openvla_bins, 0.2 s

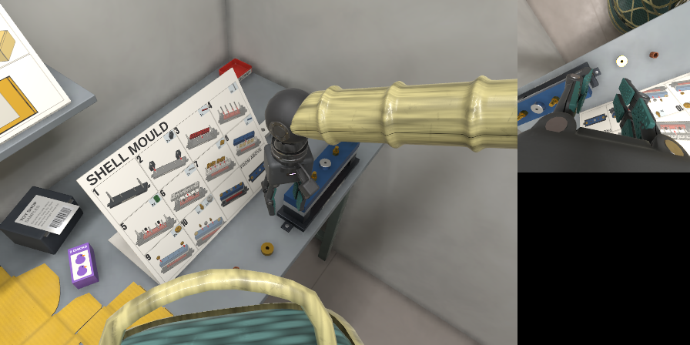R 53 54 767, 0 62 78, -98 15 -12, 48. Camera 778, 0 -63 -78

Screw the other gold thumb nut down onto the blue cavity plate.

112 155 127 128 81 71 109
